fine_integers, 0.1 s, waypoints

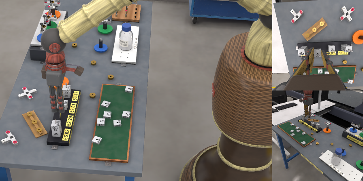R 789 199 102, 1 0 -100, -4 -100 0, 27. Camera 528 1379 1231, -1 -75 -66, -100 -3 4
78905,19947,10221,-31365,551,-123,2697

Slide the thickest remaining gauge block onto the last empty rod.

78836,19879,7586,-31421,555,20,1800
